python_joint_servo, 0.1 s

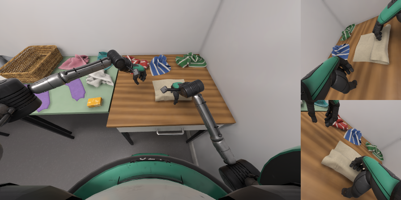R joints 7 15 -19 118 2 -81 24, 459 -140 863, 1 0 -100, 100 2 1, 70, tips 15 4 124, 21 89 125, 4 89 125, -13 89 121, -27 88 110. L joints 69 38 -78 91 64 -50 11, 553 63 901, 0 0 -100, -74 67 0, 26, tips 15 -26 124, 21 -68 125, 4 -68 125, -13 -68 122, -27 -70 109. Torso joints 302. Base. Head 0 52. Camera 104 0 1346, 57 0 -82, 0 -100 0
right.servo_j([0.128, 0.270, -0.338, 2.068, 0.035, -1.416, 0.413])
right.gripper.move(0.070)
right.move_thumb(0.015, 0.004, 0.124)
right.move_index(0.021, 0.089, 0.125)
right.move_middle(0.004, 0.089, 0.125)
right.move_ring(-0.013, 0.089, 0.121)
right.move_little(-0.027, 0.088, 0.110)
left.servo_j([1.203, 0.669, -1.353, 1.581, 1.116, -0.872, 0.188])
left.gripper.move(0.026)
left.move_thumb(0.015, -0.026, 0.124)
left.move_index(0.021, -0.068, 0.125)
left.move_middle(0.004, -0.068, 0.125)
left.move_ring(-0.013, -0.068, 0.122)
left.move_little(-0.027, -0.070, 0.109)
torso.move(0.302)
base.move(0.000, 0.000, 0.000)
head.move(-0.001, 0.899)

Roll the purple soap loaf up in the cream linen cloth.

right.servo_j([0.132, 0.268, -0.339, 2.057, 0.037, -1.412, 0.412])
right.move_little(-0.028, 0.091, 0.108)
left.servo_j([1.203, 0.668, -1.353, 1.579, 1.116, -0.872, 0.187])
left.gripper.move(0.027)
left.move_middle(0.004, -0.067, 0.125)
left.move_little(-0.028, -0.069, 0.109)
